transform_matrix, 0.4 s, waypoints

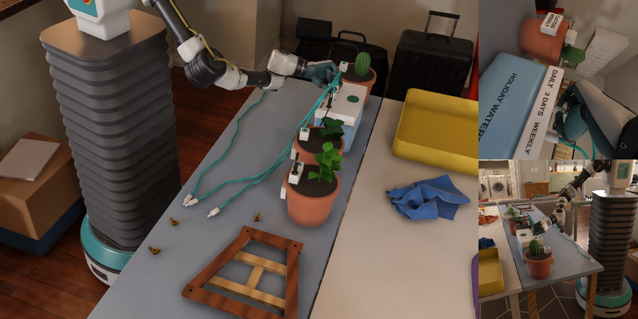R 358 -662 961, -5 -91 -41, 99 -9 8, 0, tips 14 36 106, 19 57 108, 6 46 62, -10 43 56, -22 42 51. Base. Camera -1017 -1263 1844, 62 46 -63, 61 -80 2
matrix: 0.108 0.993 -0.051 0.358 0.401 -0.090 -0.912 -0.662 -0.910 0.078 -0.407 0.961; gripper: 0.000; thumb: 0.014 0.036 0.106; index: 0.019 0.057 0.108; middle: 0.006 0.046 0.062; ring: -0.010 0.043 0.056; little: -0.022 0.042 0.051
base: 0.000 0.000 0.000

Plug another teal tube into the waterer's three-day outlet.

matrix: 0.103 0.993 -0.055 0.357 0.401 -0.092 -0.912 -0.662 -0.910 0.072 -0.407 0.961; thumb: 0.021 0.059 0.088; index: 0.025 0.028 0.085; middle: 0.006 0.046 0.063; ring: -0.011 0.043 0.056; little: -0.021 0.042 0.051
